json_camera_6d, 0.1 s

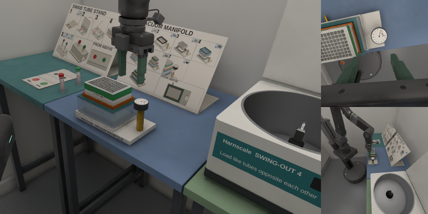R -80 -86 698, -8 88 47, 75 37 -55, 62. Base. Camera 1281, 9 -88 -47
{"arm": {"position": [-0.080, -0.086, 0.698], "rotation": [0.656, -0.307, 0.690, 0.750, 0.365, -0.551], "gripper": 0.062}, "base": [0.000, 0.000, 0.000]}

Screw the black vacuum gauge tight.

{"arm": {"position": [-0.089, -0.092, 0.690], "rotation": [0.656, -0.303, 0.692, 0.750, 0.367, -0.550], "gripper": 0.062}, "base": [0.000, 0.000, 0.000]}
